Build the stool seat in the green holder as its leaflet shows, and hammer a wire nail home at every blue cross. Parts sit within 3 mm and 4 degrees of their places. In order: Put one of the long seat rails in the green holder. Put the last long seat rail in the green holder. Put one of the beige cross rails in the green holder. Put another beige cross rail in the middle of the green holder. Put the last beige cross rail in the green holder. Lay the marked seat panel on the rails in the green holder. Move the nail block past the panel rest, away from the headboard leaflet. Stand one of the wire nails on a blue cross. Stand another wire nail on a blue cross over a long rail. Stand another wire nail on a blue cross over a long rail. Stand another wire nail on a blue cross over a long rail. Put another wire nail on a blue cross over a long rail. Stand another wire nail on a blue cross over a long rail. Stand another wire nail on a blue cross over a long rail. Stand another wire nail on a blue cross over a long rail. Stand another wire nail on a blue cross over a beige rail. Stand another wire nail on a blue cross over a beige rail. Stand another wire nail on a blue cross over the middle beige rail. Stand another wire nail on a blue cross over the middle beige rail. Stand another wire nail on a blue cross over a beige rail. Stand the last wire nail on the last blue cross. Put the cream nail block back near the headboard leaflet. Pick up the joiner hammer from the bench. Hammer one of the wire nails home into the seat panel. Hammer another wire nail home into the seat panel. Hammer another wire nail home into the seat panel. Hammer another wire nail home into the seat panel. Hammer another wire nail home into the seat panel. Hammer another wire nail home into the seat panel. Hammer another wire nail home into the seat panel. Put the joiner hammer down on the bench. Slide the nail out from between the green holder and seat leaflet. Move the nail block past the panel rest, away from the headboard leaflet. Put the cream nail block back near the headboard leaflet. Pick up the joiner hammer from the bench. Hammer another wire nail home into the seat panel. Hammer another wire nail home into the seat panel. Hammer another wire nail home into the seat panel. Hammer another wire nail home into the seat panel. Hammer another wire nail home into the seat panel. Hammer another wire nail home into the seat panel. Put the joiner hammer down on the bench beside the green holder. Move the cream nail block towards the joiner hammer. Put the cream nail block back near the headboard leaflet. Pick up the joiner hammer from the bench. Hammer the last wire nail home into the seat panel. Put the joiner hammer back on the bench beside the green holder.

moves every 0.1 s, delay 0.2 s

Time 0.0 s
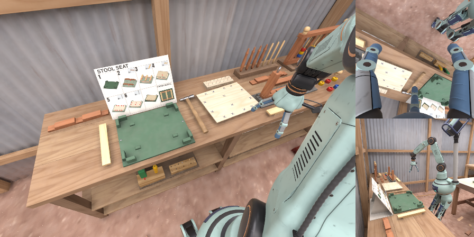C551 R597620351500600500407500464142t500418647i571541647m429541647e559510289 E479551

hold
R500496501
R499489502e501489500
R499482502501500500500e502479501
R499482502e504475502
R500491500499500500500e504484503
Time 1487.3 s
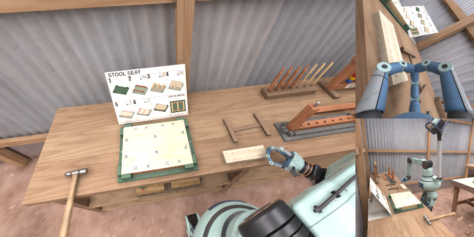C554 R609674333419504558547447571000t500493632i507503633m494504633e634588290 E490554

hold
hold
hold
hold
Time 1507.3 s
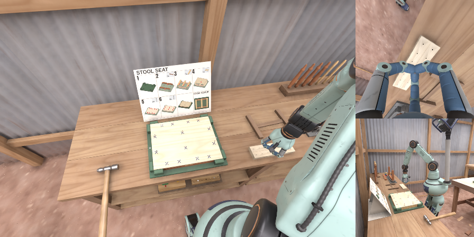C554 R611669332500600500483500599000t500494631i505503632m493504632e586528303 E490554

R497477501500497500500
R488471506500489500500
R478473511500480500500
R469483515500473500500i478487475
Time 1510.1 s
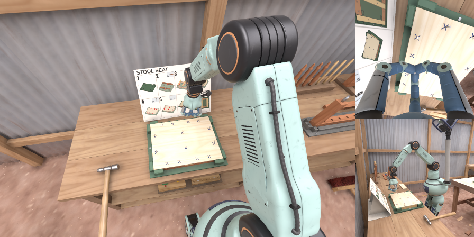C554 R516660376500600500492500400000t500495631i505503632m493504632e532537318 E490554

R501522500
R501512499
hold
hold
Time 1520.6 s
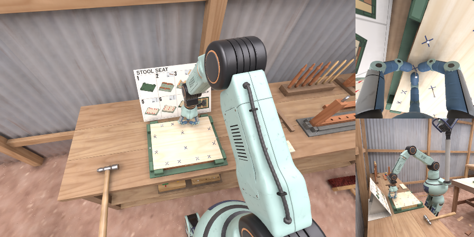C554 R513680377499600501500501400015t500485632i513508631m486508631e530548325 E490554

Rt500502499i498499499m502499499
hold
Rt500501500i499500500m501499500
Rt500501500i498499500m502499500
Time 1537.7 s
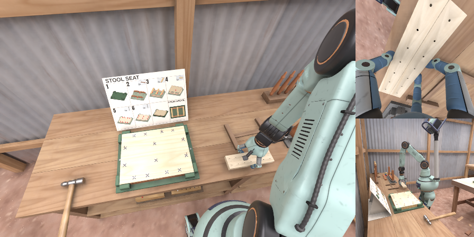C554 R586676327500600501483499598057t500447647i520520644m481520644e574529309 E490554

R503481517500518500500i496483495m503483496
R504496523499522500500
R505500525500524500500i492487495m508487495
R505500523500525500500
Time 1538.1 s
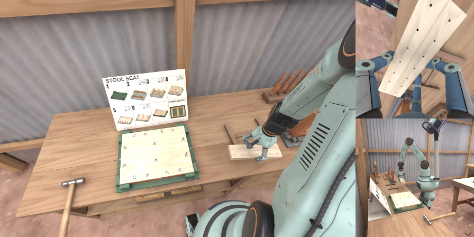C554 R587661331500600501499499600057t500446647i519520644m480520643e570519299 E490554

R504500522500524500500
R504500523500524500500
R504500523500524500500
R505499523501524500500
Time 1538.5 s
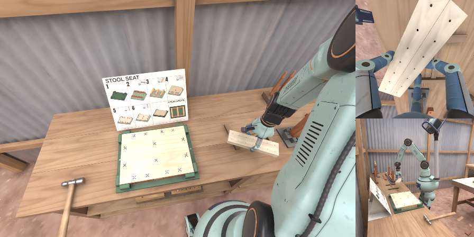C554 R589661341500600500535500594057t500446647i519521643m481520643e570522303 E490554

R505499523501524500500
R504499523500524500500
R504500523500524500500i494486495
R504500523501524500500
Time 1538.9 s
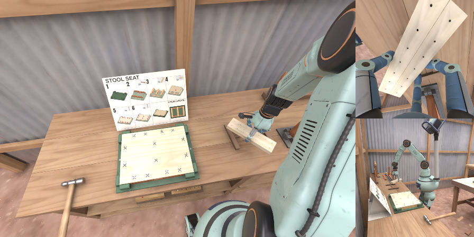C554 R591661350500600500563500577057t500446647i519521643m481520643e571526307 E490554

R505500523501524500500
R505499523500524500500
R504499522500524500500
R504499523500525500500
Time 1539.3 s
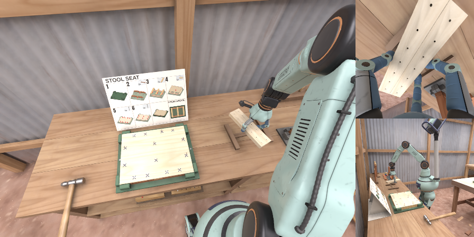C554 R593661361500600500589500545057t500446647i519520643m481520643e572530311 E490554

R505500523500524500500
R505500523501524500500
R504499523501524500500
R504499523500524500500
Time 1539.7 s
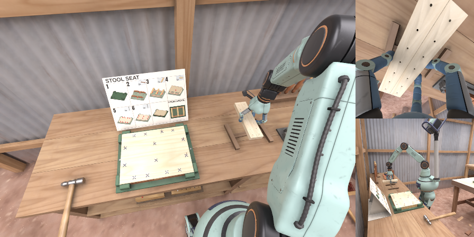C554 R595661371500600499600500510057t500447647i519520643m481520643e573535316 E490554

R505500523500524500500
R505500523500524500500
R504499523501524499500
R504499522501524499500
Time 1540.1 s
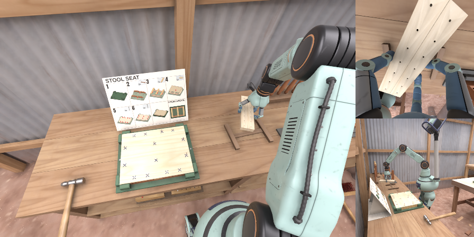C554 R596661382500600500596500473057t500446647i519520643m481520643e574541320 E490554

R504500522500524500500
R505500523500524500500
R505499523501524500500
R504499523501524500500
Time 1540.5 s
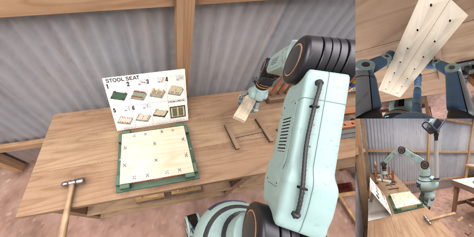C554 R598661392500600499580500440057t500446647i519520643m481520643e575548325 E490554

R504500523500524500500
R505500523500524500500
R505500523501524500500
R504508521501522500500
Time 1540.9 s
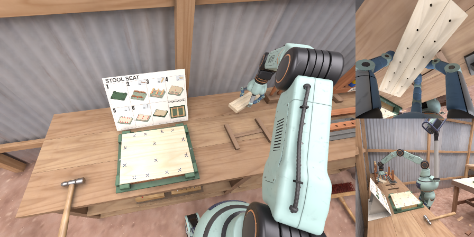C554 R600661402500600500553500415057t500446647i519520643m481520643e576557329 E490554

R503522517500518500500
R502529512500512500500
R501526505501505499500
R500517501
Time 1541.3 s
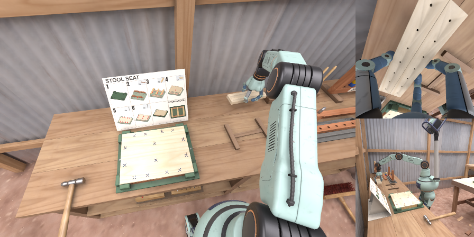C554 R602663410500600500525500403057t500446647i519520643m481520643e578571334 E490554

R500507500
hold
R500499500
hold
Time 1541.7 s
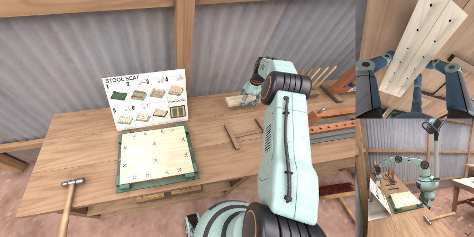C554 R602673412500600500518500402057t500446647i519520643m481520643e578577335 E490554

hold
R500509500
R500519500
R500522500
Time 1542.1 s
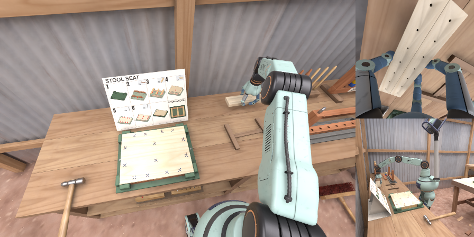C554 R602673412500600500518500402057t500446647i519520643m481520643e578577335 E490554

R500518500
R500511500
R500503500
R500500500
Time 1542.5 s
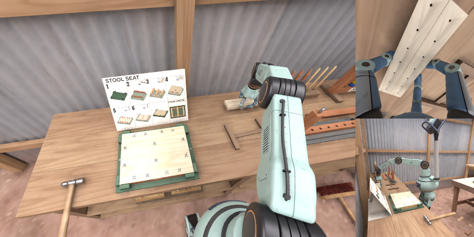C554 R602682412500600500518500402057t500446647i519520643m481520643e578583336 E490554

hold
hold
R500502500
R500504500
R500505500
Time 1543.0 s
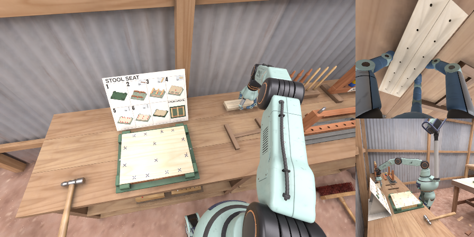C554 R602683412500600500518500402057t500446647i519520643m481520643e578584336 E490554

R500505500500501500500
R500505500
R500505500
R500505500
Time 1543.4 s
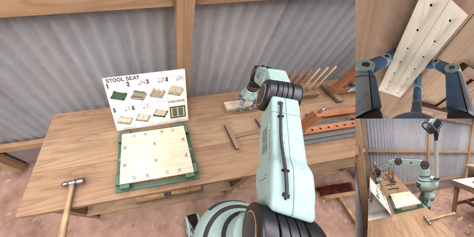C554 R602685412500600500517500401057t500446647i519520643m481520643e578586337 E490554

R500507499
R500500500
R500499500
hold
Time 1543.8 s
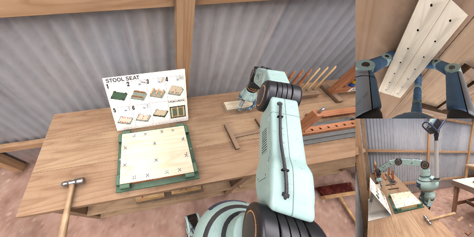C554 R602686413500600501517501401057t500447647i519521643m481521643e579587337 E490554

hold
hold
hold
R499501499t500518498i493492497m506492497
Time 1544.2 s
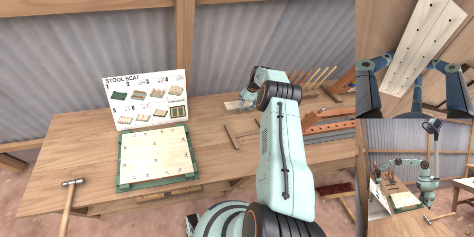C554 R602686413500600500517500401057t500447647i519521643m481521643e578587337 E490554

Rt500505500i498497500m501497500
Rt500499500i501500500m499500500
Rt500496500i503501500m497501500
Rt500495500i507502500m493502500
Rt500489500i525510502m474511502
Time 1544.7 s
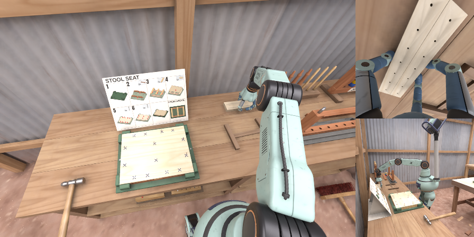C554 R602686412500600500517500401059t500445647i520522643m481522643e578586337 E490554

Rt500491500i527507503m472508503
Rt500498500i520504502m479504502
Rt500506500i509500501m491499501
Rt500509500
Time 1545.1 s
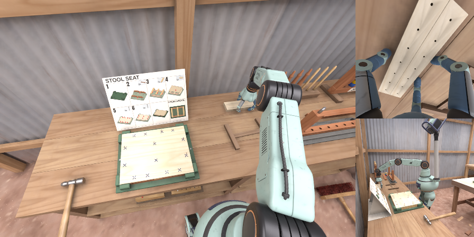C554 R602686412500600500517500401091t500435647i539528646m461529646e578587337 E490554

R500498500t500507500
R500491500m499499500
R500482500t500494500i507503500m493503500
R501471500t500481500i517509500m483509500
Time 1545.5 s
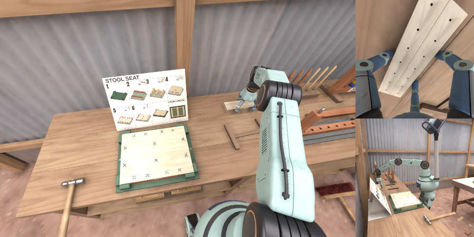C554 R602686412500600500517500401096t500443647i548528647m452528647e578587337 E490554

R500466499t500474500i522512500m478513500
R500464500t500482500
R500468500t500492499
R500475500
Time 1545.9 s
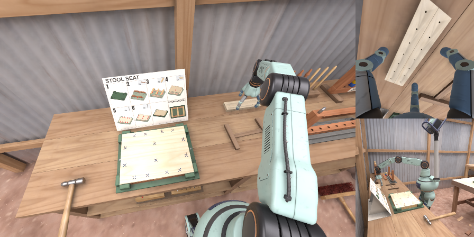C554 R602674412500600500517500401129t500426647i562536647m437536647e578578336 E490554

R500482500
R500491500
hold
hold
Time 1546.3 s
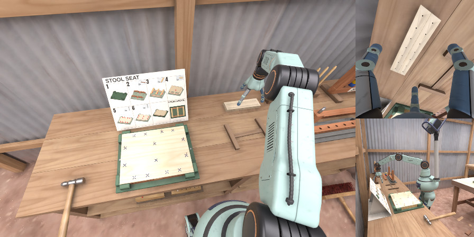C554 R602663412500600500517500401142t500419646i571541647m429541647e577571334 E490554

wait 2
B499501500
B498503500
B496506500
B493510500
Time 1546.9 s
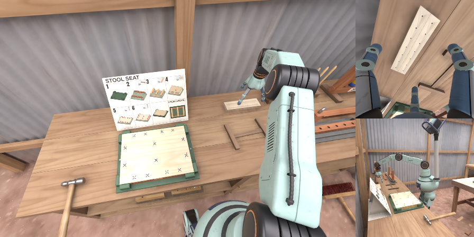C554 R602663412500600500517500401142t500418646i571541647m429541647e577570334 E490554

B491514500
B489516500
B487519501
B485522501
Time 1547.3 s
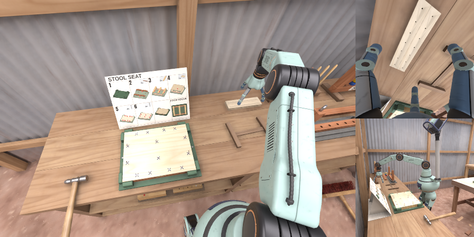C554 R602663412500600500517500401142t500418646i571541647m429541647e577571334 E490554

B483524500
B482527500
B480529501
B479531501
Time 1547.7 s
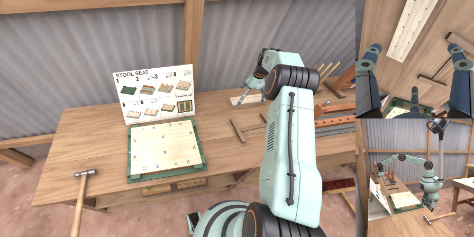C554 R602663412500600500517500401142t500418646i571541647m429541647e577571334 E490554

B477533500
B476535500
B476536501
B475537501
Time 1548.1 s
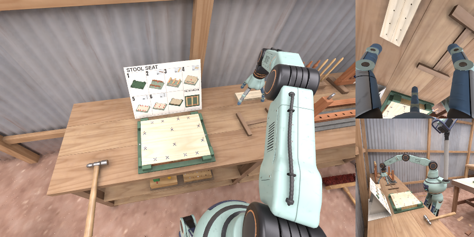C554 R602663412500600500517500401142t500418646i571541647m429541647e577571334 E490554

B474538500
B473539500
B473539501
B473539501
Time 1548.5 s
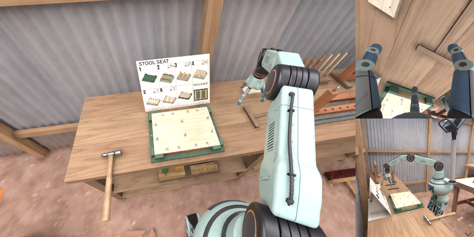C554 R602663412500600500517500401142t500418646i571541647m429541647e577571334 E490554

B474538501
B474538501
B475538501
B475537500
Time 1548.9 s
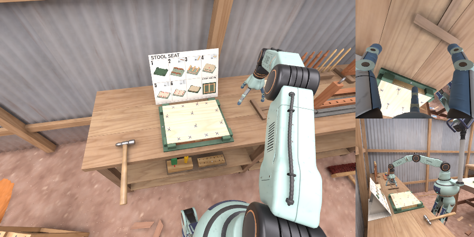C554 R602662412500600500517500401142t500418646i571541647m429541647e577570334 E490554

B476535500
B477533500
B479531501
B480529501
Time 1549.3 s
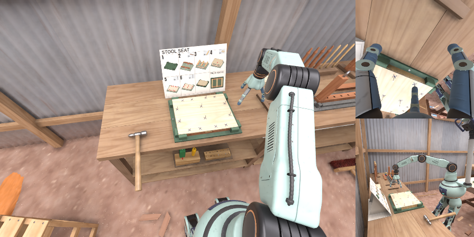C554 R602662412500600500517500401142t500418646i571541647m429541647e577570334 E490554

B481527500
B483525500
B485523501
B487520501
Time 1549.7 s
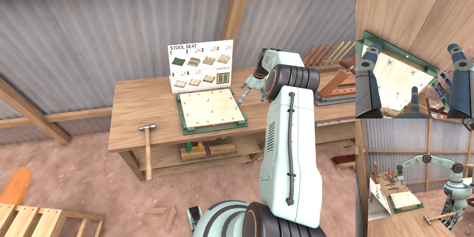C554 R602662412500600500517500401142t500418646i571541647m429541647e577570334 E490554

B489516500
B491513500
B493510500
B495507500
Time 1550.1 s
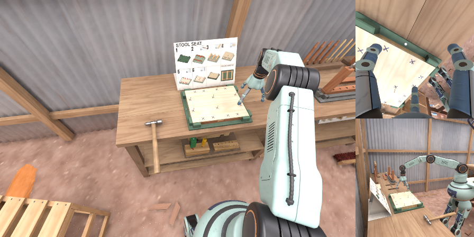C554 R602662412500600500517500401142t500418646i571541647m429541647e578570334 E490554

B497504500
hold
hold
R500489500
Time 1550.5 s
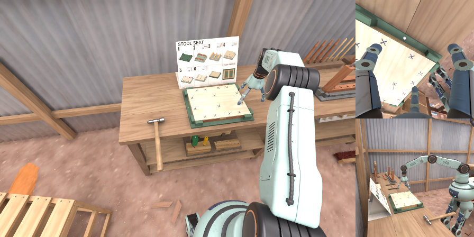C554 R602662412500600500517500401142t500418646i571541647m429541647e577570334 E490554

R498478500500499500500
R487473500499492500500
R474475500497484500500
R460487500495476500500
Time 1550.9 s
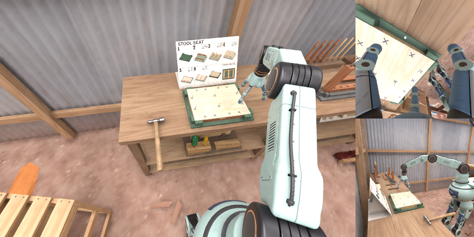C554 R602658412500600500517500402142t500418646i571541647m429541647e577568333 E490554

R451501499494470500500
R447507497493467500500
R448507495493468500500
R449506493493468500500
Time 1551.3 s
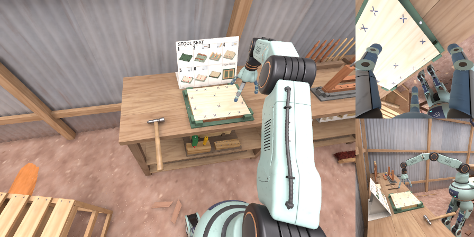C554 R585652412502600494550494413142t500418646i571541647m429541647e568563334 E490554

R449505492493467501500
R450505490493467502500
R451505489493468502500
R452504487492468501500
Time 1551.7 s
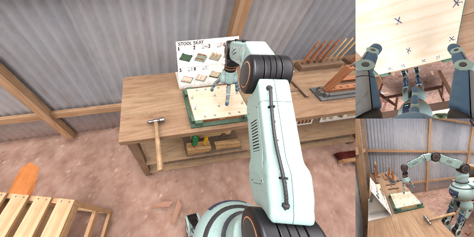C554 R563655408507599486585487449142t500418646i571541647m429541647e555563335 E490554

R453503485492468501500
R454503484492468502500
R455503483491468502500
R456503481491468502500
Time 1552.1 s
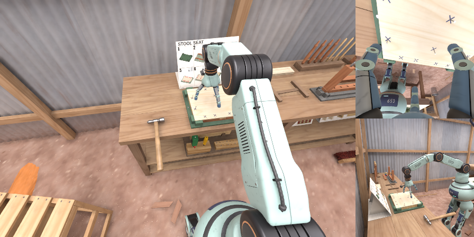C554 R542656402514597480599485497142t500418646i571541647m429541647e542563335 E490554

R458502480491468502500
R459501479490468502500
R460501478490469502500
R461501477490469502500
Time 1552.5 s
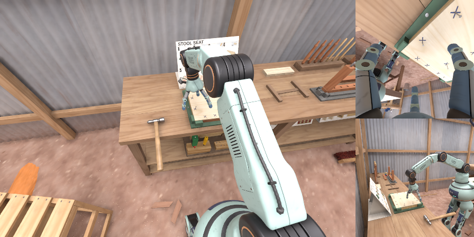C554 R523658394523594476588491547142t500418646i571541647m429541647e530562332 E490554

R462499477489469501500
R463499475489469501500
R464499474489469501500
R466499474488469501500
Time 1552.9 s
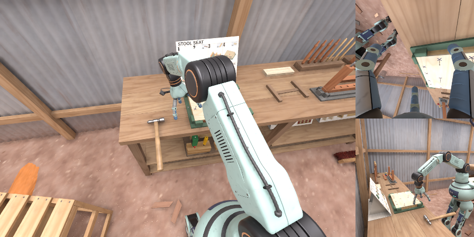C554 R506658384533591475556502583142t500418646i571541647m429541647e518562328 E490554

R467499473487470501500
R468498472487470501500
R469497472487470500500
R471497471487470499500
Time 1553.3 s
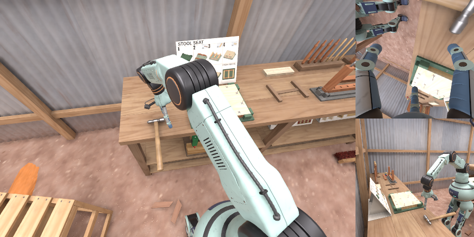C554 R491657372543587478511519597142t500418646i571541647m429541647e506561322 E490554

R472497470487470499500
R473496470486470499500
R474496469485470498500
R475496469485470498500
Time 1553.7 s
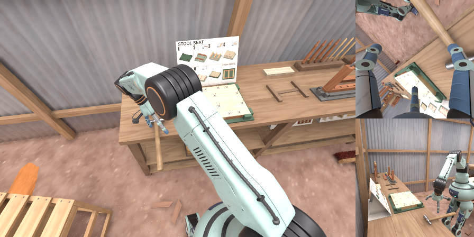C554 R479656359553583484467538587142t500418646i571541647m429541647e496559314 E490554

R476496469486471498500
R477495468485471496500
R479495468485471495500
R480495467485471495500
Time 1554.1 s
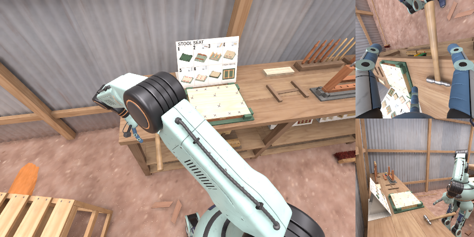C554 R468654345562579493436555553142t500418646i571541647m429541647e487558305 E490554

R481497468485473495500
R484511472487477495500
R488528479490481496500
R494540489494490497500
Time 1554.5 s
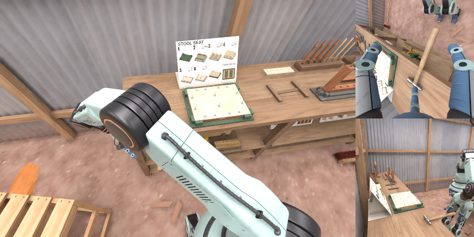C554 R459651332568573504427568508142t500418646i571541647m429541647e480557295 E490554

R498544497498497499500
R500537500
R500525500
R500513500
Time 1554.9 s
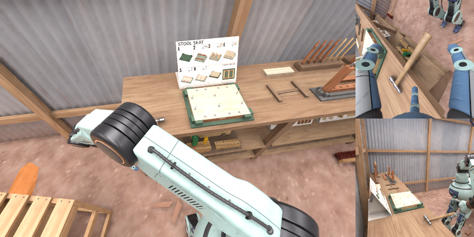C554 R456667326571570510431571488142t500418646i571541647m429541647e473568292 E490554

hold
hold
hold
hold
